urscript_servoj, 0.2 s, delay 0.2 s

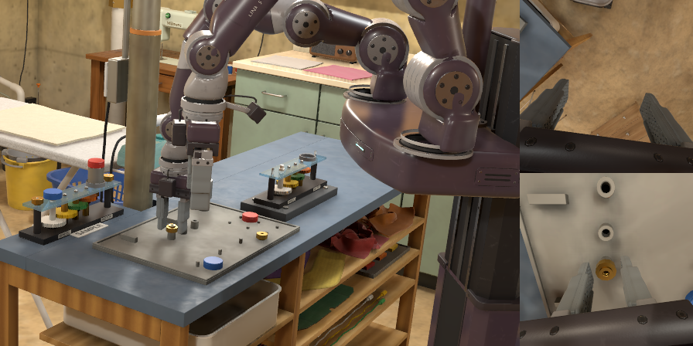R joints 12 77 -5 96 1 12 -76, 458 -271 41, -1 0 -100, -89 45 1, 37. L joints 1 19 31 94 0 36 -1, 445 193 275, 0 0 -100, 0 100 0, 94. Torso joints 900. Base. Camera 551 1513 712, -15 -95 -29, -99 13 8
servoj([0.2049, 1.3441, -0.0815, 1.6715, 0.0113, 0.2151, -1.3178]) # right
rq_move(153) # right
servoj([0.0126, 0.3315, 0.5443, 1.6405, 0.0003, 0.6251, -0.0129]) # left
rq_move(0) # left
set_torso([0.900])
set_base([0.000, 0.000, 0.0000])

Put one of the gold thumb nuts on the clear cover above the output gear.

servoj([0.3048, 1.3383, -0.0582, 1.6318, 0.6010, 0.3262, -1.9758]) # right
set_base([0.000, 0.000, -0.0002])
